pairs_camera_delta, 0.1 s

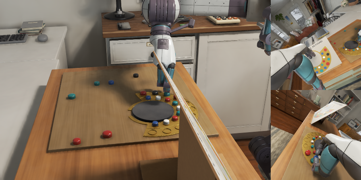R 97 -3 1033, 2 90 43, -11 43 -90, 4, tips 24 39 134, 27 72 136, 9 55 79. L 287 -87 539, 3 91 42, 99 -8 11, 119, tips 21 14 152, 30 -130 154, 6 -130 154. Base. Camera 479, -2 -90 -43

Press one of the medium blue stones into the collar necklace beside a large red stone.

R: position x=+40 y=+13 z=-30 rotation rx=-0.3 ry=+0.4 rz=+0.0 grip=-4 thumb thumb_x=+1 thumb_y=+6 thumb_z=-2 index index_x=+1 index_y=-6 index_z=-3 middle middle_x=+0 middle_y=+0 middle_z=+0 | L: position x=+0 y=+0 z=+0 rotation rx=+0.1 ry=+0.0 rz=+0.0 | base forward=+0 left=+0 turn_left=+0.0
